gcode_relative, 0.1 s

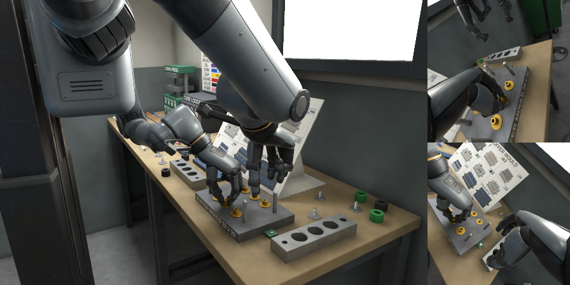R 367 -246 151, -1 1 -100, 81 59 0, 60, tips 17 8 123, 27 85 124, 6 85 124, -13 40 66. L 323 -105 48, 5 -3 -100, -86 51 -5, 5, tips 17 -36 123, 25 -59 124, 6 -55 125, -14 -43 56. Base. Camera 135 -749 409, 23 92 -30, 97 -25 -3

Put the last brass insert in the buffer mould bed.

T1 G91 G1 X0.0 Y0.0 Z0.0 A0.0 B0.0 C0.0 S59.9
T2 G91 G1 X0.1 Y0.1 Z-1.0 A0.0 B0.0 C0.0 S0.0
